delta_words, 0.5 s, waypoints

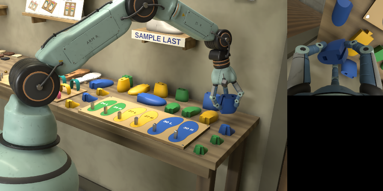R 336 473 1199, 26 97 -1, -74 20 64, 53, tips 0 -33 146, 30 17 146, -31 18 146. Base. Camera 552, 1 35 94, 100 -3 0

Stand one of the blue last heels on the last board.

R left 50 up 5 near 40 tipaway 5 cw 34 tipleft 9 close 15t500513496i481491493m519489493 B500500500
